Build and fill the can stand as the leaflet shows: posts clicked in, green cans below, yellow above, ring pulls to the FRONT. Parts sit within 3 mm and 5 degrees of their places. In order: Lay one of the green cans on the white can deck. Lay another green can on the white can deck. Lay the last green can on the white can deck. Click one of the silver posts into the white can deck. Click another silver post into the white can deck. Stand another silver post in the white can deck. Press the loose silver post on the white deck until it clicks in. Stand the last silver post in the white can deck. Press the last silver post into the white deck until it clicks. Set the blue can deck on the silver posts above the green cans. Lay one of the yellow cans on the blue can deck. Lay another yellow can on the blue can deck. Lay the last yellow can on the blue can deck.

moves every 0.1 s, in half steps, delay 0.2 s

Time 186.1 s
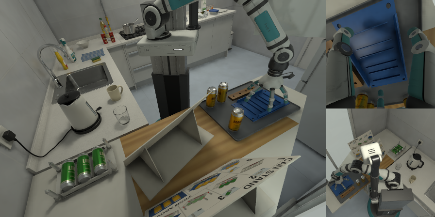C542 R622642410500600501426500433158t500403643i592470642m557578643r443578643l406470642e558506443

R498522501i501500500r500501500l502501501
R498520501t500503502i496501502m497496502r503496502l507502503
R498514501t500501501i499500500m500501499r500500499l500500501
Rl499499500
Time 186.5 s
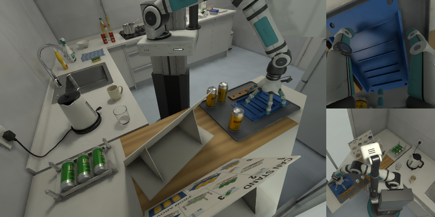C542 R622647410500600501426500433158t500403642i592470643m556577643r443578643l409471643e559510442

Rm502503499r498502499
Rt500501501i501500500l502501501
Rt500504503i497501502m499498502r502498502l506502503
Rt500506503i494502503m497495503r504494503
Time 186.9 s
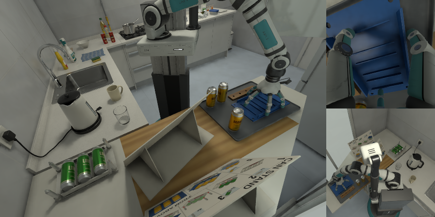C542 R622648410500600501426500433158t500404643i591470643m557578643r443578643l409470644e560511442

Ri494502503m496495503r503496503l505502502
Rt500504501i497501502m496495502r502497502l501500500
Rt500502501i502499499m499500500r502497501
Rr503497501l499500500
